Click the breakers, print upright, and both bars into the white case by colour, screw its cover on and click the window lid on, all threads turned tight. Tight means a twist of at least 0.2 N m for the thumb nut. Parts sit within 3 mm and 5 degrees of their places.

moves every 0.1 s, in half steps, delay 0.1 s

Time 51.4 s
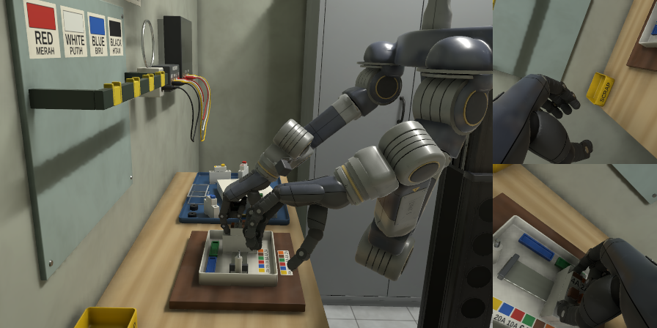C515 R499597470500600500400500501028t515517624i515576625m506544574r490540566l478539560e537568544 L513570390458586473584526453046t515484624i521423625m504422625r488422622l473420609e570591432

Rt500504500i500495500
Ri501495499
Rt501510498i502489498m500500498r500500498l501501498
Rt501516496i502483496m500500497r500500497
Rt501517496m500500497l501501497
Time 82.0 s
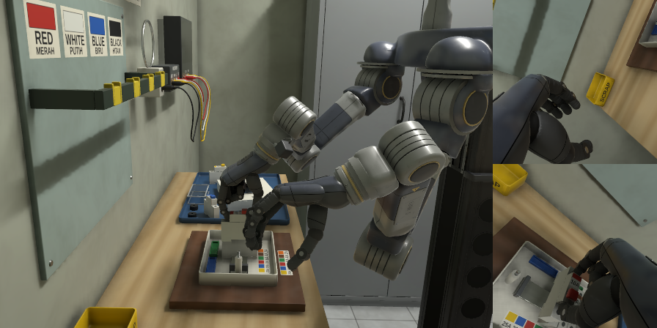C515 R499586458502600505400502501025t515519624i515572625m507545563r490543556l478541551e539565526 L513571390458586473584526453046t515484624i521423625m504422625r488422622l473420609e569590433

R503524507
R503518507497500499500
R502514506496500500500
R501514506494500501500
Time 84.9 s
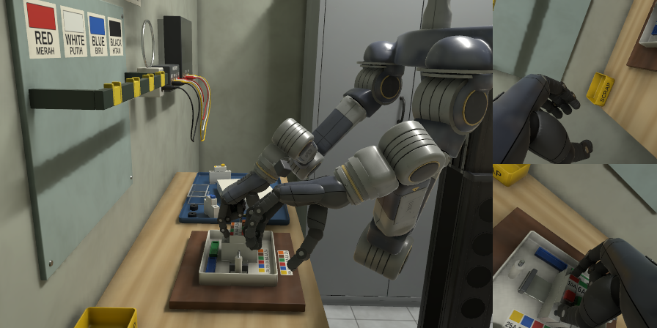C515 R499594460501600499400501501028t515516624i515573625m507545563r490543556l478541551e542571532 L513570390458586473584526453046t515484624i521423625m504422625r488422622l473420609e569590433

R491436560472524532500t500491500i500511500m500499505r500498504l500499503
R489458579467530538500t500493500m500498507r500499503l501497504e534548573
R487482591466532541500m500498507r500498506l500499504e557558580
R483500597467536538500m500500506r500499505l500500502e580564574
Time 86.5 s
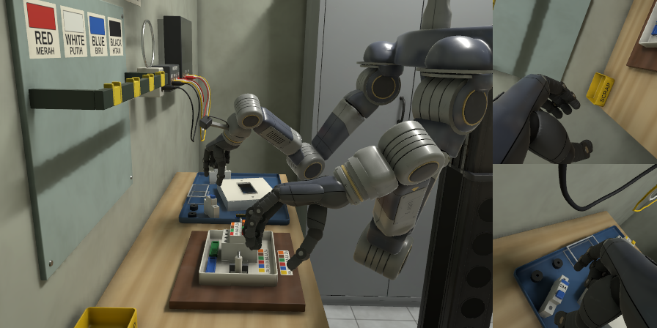C515 R479586532490600498450497587042t515507624i515585625m506544574r490541566l478540559e548579550 L513570390458586473584526452046t515484624i521423625m504422625r488422622l473420609e569590433

R496530517502506490500e505502487
R500516509
hold
hold
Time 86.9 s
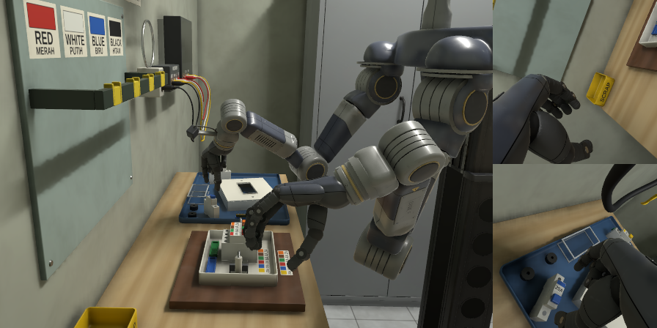C515 R478592536501600500455501589042t515507624i515585625m506544574r490541566l478540559e549580545 L513570390458586473584526453046t515484624i521423625m504422625r488422622l473420609e569590433

hold
hold
R503518501501502502500t500503500i500497500
R503538501t500504500i500495500
R503544501t500504500
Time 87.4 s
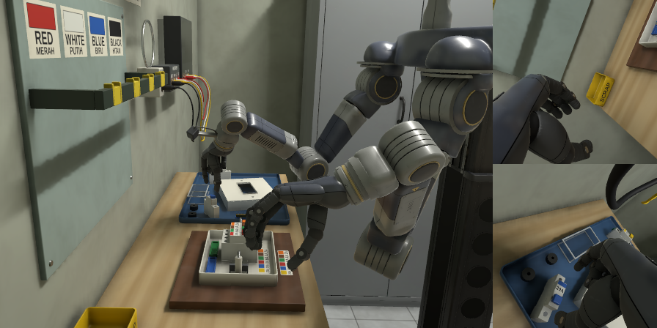C515 R478593536500600500455500589042t515508624i515585625m506544574r490541566l478540559e550580545 L513570390458586473584526453046t515484624i521423625m504422625r488422622l473420609e569590433

R503538501t500504500i500495500
R503526501t500504500i500495500
R503516501500502500500i500495500
R503508501t500504500i500495500
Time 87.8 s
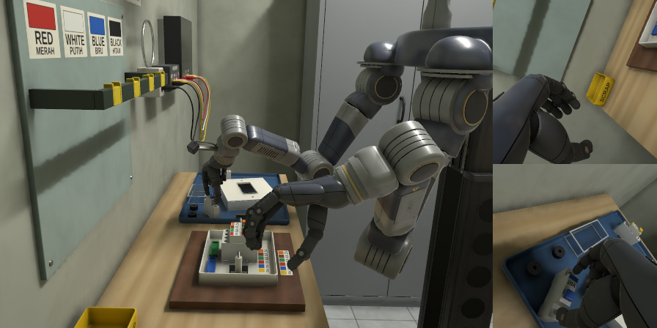C515 R478602536500600500455500589033t515513624i515578625m506544574r490541566l478540559e553583545 L513570390458586473584526452046t515484624i521423625m504422625r488422622l473420609e569590433

Rt500504500i500495500
Rt500504500i500495500
Rt500504500i500498500
Ri501496499
Rt501510499i501490498m500500498r500500498l501500498
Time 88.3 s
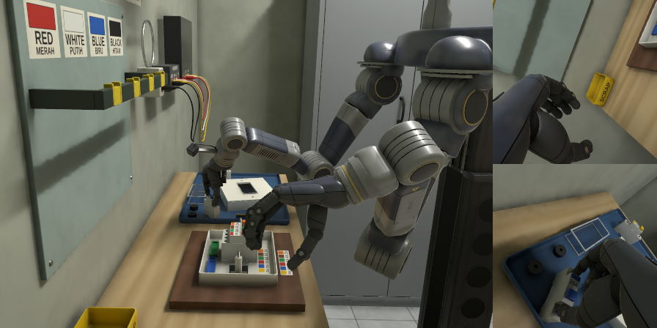C515 R478603536500600500456500590027t515517625i515573626m507544574r490541566l478540559e554583545 L513570390458586473584526452046t515484624i521423625m504422625r488422622l473420609e569590433

R501498502t501516497i502483496m500500497r500500497
R501492502t502517496i502483496m500500497l501500497
R503470501t501518496i502482496m500500497r500500497
R503446501m500500497r500500497l500500498
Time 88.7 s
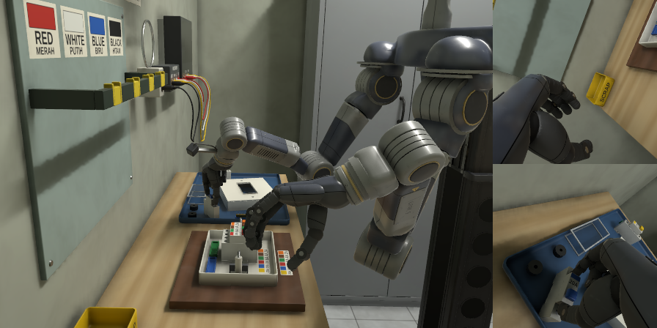C515 R478602536500600500456500590025t515518624i515572625m507544571r490541564l479540557e553583545 L513570390458586473584526452046t515484624i521423625m504422625r488422622l473420609e569590433

R502428499m500500497r500500497l500500498
R502418495m500500497r500500497l500500498e477478462
R510420478498492512500e497492449
R520426456496484526500m500500497r500501497l500501498e514508468
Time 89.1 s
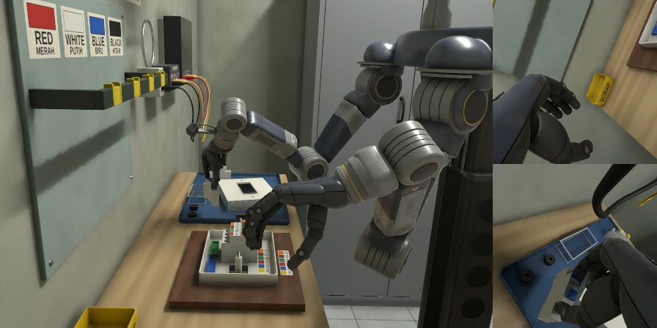C515 R478588535499600500456500590024t515519624i515572625m507544568r490540560l479540554e548579541 L513570390458586473584526452046t515484624i521423625m504422625r488422622l473420609e569590433

R527444442493478540500e535524489
R531468430492472547500m500500497r500501498l500501498
R530486424492470547500
R530494419492468547500m500501498r499501498l500501499
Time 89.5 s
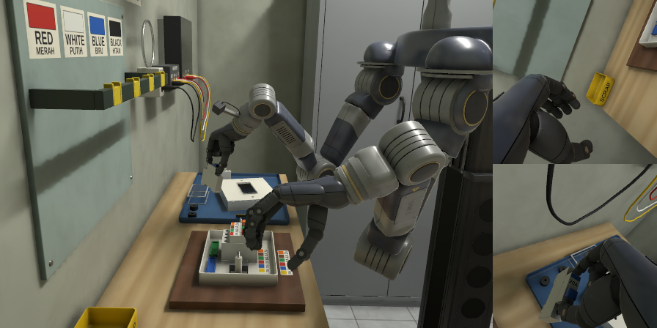C515 R482576522473596494443489581024t515519624i515572625m507544565r490541558l479541552e556584537 L513570390458586473584526453046t515484624i521423625m504422625r488422622l473420609e569590433

R532496412493464538500
R532494403498458525500
R531494400505456515500
R530494398508456509500
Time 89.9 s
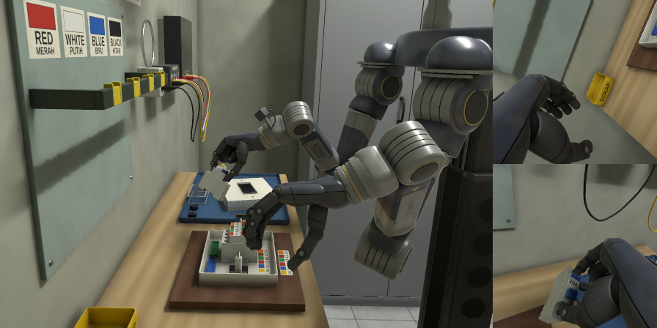C515 R487574502451585479427474564025t514519624i515572625m507545563r490542556l478542551e570591540 L513570390458586473584526453046t515484624i521423625m504422625r488422622l473420609e569590433

R526492399514458496500
R521488404523460482500
R519490409530464469500
R517492414532468464500
